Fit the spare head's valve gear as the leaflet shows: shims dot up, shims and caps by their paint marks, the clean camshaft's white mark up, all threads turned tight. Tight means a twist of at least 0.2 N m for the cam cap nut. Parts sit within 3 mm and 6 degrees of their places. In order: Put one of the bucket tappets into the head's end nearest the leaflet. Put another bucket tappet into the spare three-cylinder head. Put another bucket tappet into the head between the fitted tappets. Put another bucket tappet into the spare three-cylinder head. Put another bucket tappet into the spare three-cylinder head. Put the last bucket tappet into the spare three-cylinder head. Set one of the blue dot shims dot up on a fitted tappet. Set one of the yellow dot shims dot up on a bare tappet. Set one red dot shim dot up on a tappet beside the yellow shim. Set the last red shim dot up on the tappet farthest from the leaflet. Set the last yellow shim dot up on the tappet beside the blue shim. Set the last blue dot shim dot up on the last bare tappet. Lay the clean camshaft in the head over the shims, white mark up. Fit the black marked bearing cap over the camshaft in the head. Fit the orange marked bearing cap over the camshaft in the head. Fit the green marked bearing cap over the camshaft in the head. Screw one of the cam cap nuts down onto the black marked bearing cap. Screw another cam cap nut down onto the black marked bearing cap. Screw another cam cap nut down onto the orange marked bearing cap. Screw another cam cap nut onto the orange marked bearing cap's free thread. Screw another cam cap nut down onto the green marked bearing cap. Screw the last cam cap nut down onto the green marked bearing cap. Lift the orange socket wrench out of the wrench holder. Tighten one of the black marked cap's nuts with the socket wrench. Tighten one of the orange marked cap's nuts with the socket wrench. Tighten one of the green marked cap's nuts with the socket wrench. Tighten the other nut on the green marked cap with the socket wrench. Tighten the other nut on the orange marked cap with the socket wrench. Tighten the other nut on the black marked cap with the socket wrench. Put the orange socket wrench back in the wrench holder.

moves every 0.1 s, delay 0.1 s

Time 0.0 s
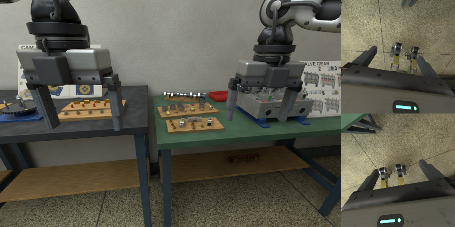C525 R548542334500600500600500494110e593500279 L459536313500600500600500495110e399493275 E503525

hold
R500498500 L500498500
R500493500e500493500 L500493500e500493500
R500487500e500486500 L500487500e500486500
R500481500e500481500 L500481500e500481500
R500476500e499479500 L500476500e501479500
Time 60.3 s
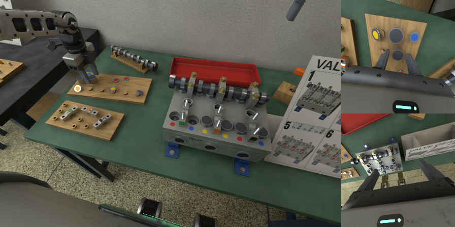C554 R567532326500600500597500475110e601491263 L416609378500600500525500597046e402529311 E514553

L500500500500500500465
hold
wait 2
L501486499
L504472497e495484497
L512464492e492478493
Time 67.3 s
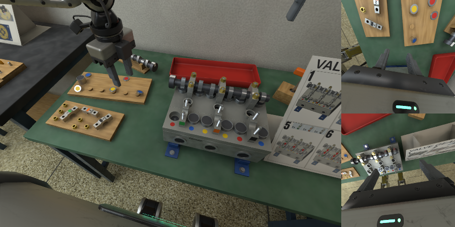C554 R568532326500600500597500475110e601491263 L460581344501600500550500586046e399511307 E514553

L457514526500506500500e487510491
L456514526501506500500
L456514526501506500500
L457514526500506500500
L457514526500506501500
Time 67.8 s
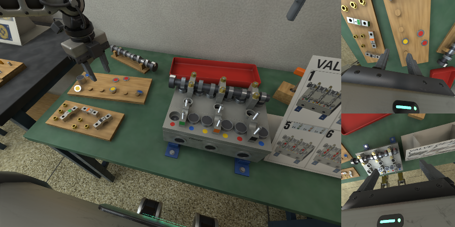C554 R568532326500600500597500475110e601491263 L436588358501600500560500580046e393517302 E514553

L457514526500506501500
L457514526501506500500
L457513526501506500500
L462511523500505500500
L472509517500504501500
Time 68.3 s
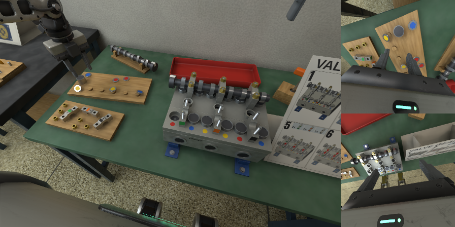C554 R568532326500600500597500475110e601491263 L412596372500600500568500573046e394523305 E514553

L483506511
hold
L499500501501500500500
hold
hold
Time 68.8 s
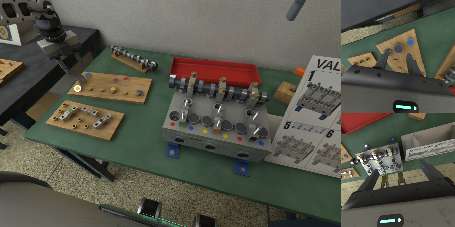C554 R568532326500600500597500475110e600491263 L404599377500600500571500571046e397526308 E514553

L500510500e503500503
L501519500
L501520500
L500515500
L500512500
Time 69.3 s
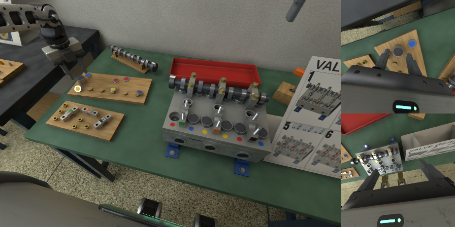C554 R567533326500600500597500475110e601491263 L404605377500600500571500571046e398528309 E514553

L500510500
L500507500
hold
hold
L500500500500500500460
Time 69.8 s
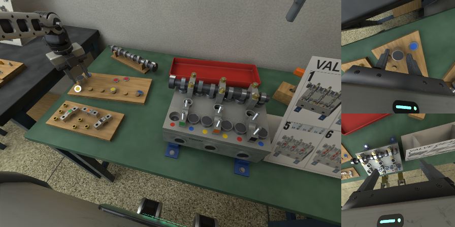C554 R568533326500600500597500475110e601491263 L404610377500600500571500571046e399530309 E514553

L500500500500500500460
L500500500500500500461
hold
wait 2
L501486499500499500500
L504473498
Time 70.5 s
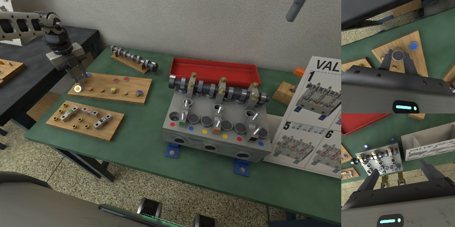C554 R568533326500600500597500475110e601491263 L404610377500600500571500571031e399530309 E514553

L513465492500497500500
L523466485500495500500
L533470479500494500500
L539476475499493500500
L543482473499493499500
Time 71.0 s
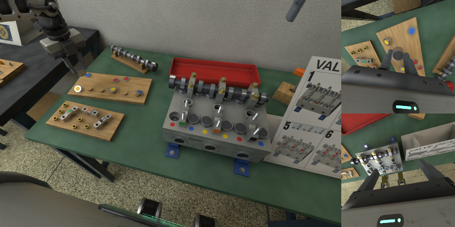C554 R568533326500600500597500475110e601491263 L414593371500600501566500575031e393522304 E514553

L545486472500493499500e497490495
L545488471500493500500e501488498
L545489471499493500500
L545490471499493499500
L545490471500493499500
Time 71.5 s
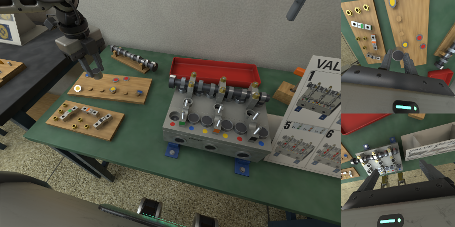C554 R568532326500600500597500475110e600491263 L437585356499600500555500583031e392516301 E514553

L545489471500494500500
L545489472499494500500e516487511
L545490472499493499500e521486513
L545490471500493499500e523486513
L545489471500493500500e526486514
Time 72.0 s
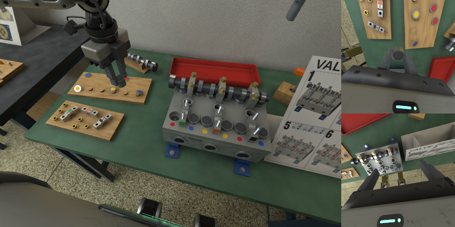C554 R567532326500600500597500475110e600491263 L462580340500600500545500589031e400510306 E514553

L545489471500493500500e530485514
L545491471500493499500e534485513
L545492471499493499500
L545494472499493500500
L543499473500494500500
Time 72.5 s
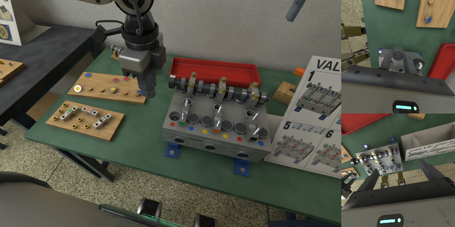C554 R568533326500600500597500475110e601491263 L486575324500600500533500594031e417502314 E514553

L532509480500495499500
L519518487500497499500
L508523495e514506505
L503523499
L500515500
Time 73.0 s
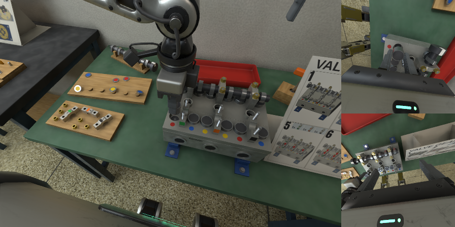C554 R568532326500600500597500475110e601491263 L501580315500600500526500597031e432502318 E514553

hold
hold
hold
L500500500
L500502500
L500505500500499500500
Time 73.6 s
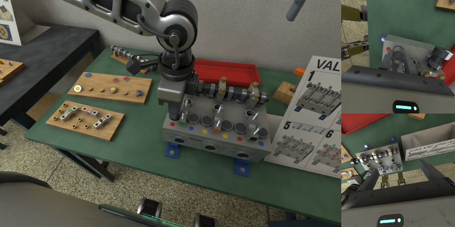C554 R567532326500600500597500475110e601491263 L501584315500600500526500597031e433503319 E514553

L501506500
L501505500
L500505500
L500505500
L500506500
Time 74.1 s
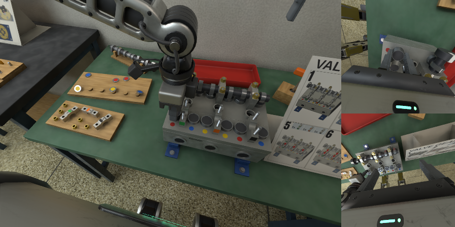C554 R568532326500600500597500475110e601491263 L501587315500600500525500597031e434505319 E514553

L500506500
hold
hold
hold
L500500500500500500511
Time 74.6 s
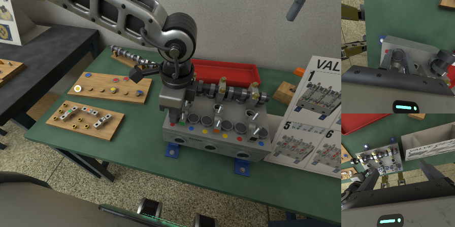C554 R568532326500600500597500475110e601491263 L501589315500600500525500597031e434506320 E514553

hold
hold
hold
L500494500
L499483500
L495478503500498500500
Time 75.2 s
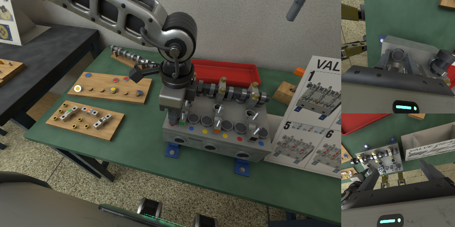C554 R568532326500600500597500475110e601491263 L501588315500600500525500597042e434505320 E514553

L489483509500494500500
L482493515500489501500
L477502519500485500500
L474508521500483500500e477503495
L473511521500482500500e478505495
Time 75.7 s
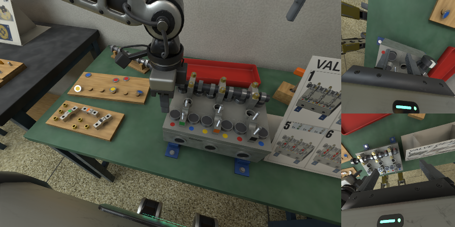C554 R567532326500600500597500475110e600491263 L494582321500600500510500599042e425503317 E514553

L473512521500482500500e480507495
L473514521500482500500
L474514522500482500500
L476514522500482500500
L477513523500482500500
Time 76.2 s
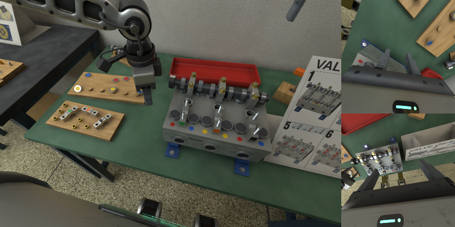C554 R568533326500600500597500475110e601491263 L479589332500600500477500597042e414507315 E514553

L478514524500482500500e489514498
L481514527500482500500e492516500
L484514529500483500500e497514502
L489513530500483501500
L495512532501482501500
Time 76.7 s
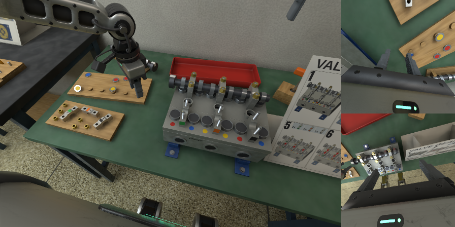C554 R568532326500600500597500475110e601491263 L468596346501600499446501584042e409514314 E514553

L500510530501485500500
L501508523500490500500
L501505515500494500500
hold
hold
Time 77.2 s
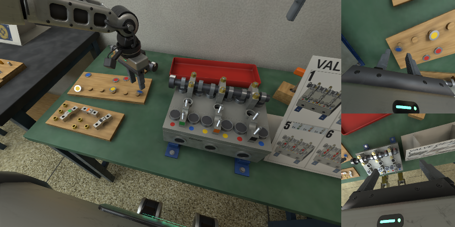C554 R567532326500600500597500475110e601491263 L467601360500600499428500569042e416519318 E514553

hold
L500509501501501500500
L500518501501503500500
L500520501
L500515501
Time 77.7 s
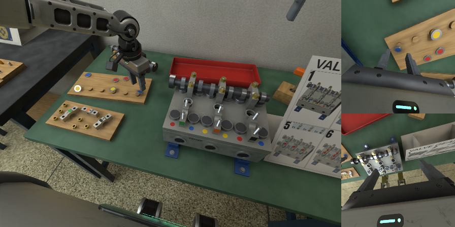C554 R568532326500600500597500475110e601491263 L467605360500600500429500570042e416521318 E514553

L500512500
L500511500
L500507500
hold
hold
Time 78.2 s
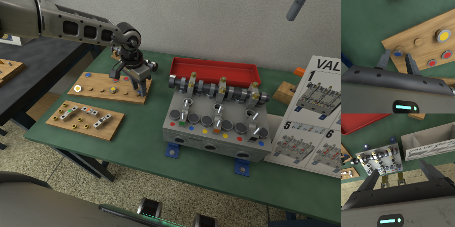C554 R568532326500600500597500475110e601491263 L467612360500600500429500571042e418524319 E514553

L500500500500500500483
hold
hold
hold
L501499500
L504498503
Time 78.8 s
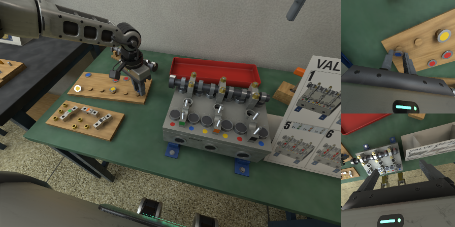C554 R568532326500600500597500475110e601491263 L467612360500600500429500571027e418524319 E514553

L507497507
L506500506
L503504503
L500506501
L500506501500500500505
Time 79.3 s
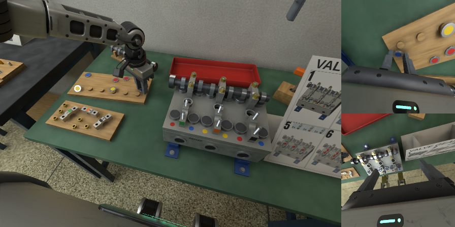C554 R568532326500600500597500475110e601491263 L470612363500600500429500571027e420525320 E514553

hold
hold
hold
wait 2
L500499500500500500468
hold
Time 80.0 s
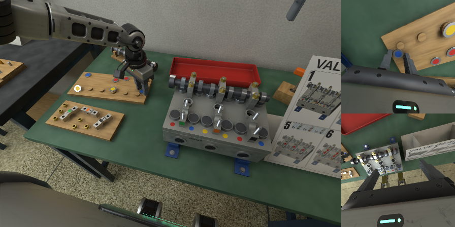C554 R568532326500600500597500475110e601491263 L470613363500600500429500571030e421526321 E514553

hold
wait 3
L500487499500502500500
L501473497500505500500
L503461493500510500500
L505456487500515500500e491475493
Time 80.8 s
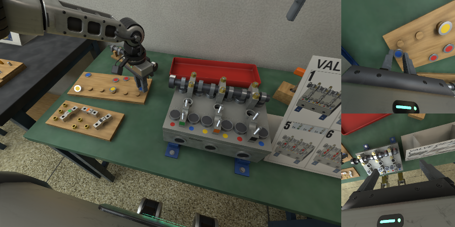C554 R568532326500600500597500475110e601491263 L470607362500600501432500573027e419523320 E514553

L509456478500517500500
L512461469499517500500
L516469462499517500500
L518475459500517500500
L522479458500517500500
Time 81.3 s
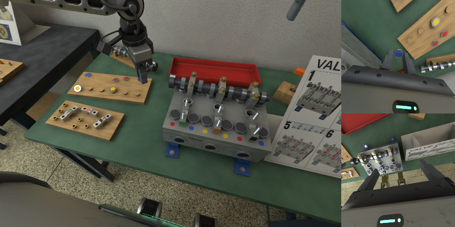C554 R568532326500600500597500475110e601491263 L475586349500600500456500590027e414511315 E514553

L525480459499517500500
L529480462499517500500e517484502
L533481465499517500500
L537481468500517500500
L539482471500517500500
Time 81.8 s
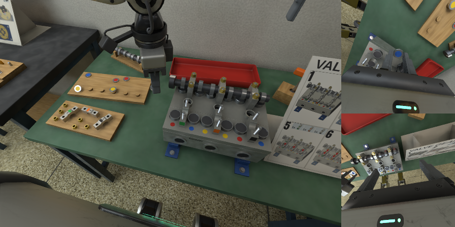C554 R567532326500600500597500475110e601491263 L489575328500600500487500599027e420503315 E514553

L540485473500517500500
L540492475500516500500
L534506480499515500500e535500504
L525519486499513499500e527506504
L513525493500508499500
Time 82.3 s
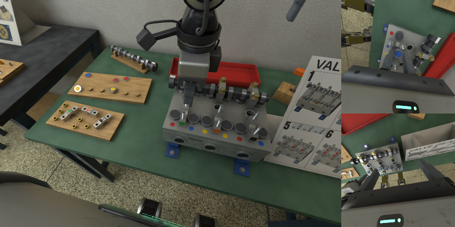C554 R568532326500600500597500475110e600491263 L510570314499600500518500598027e440499318 E514553

L504523498
L500514500500501500500
L500505500
hold
hold
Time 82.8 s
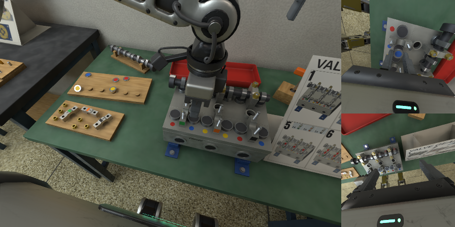C554 R567532326500600500597500475110e600491263 L513579312500600500526500597027e444503320 E514553

L500507500
L501514500
L501516500
L501514500501500500500
L501510499
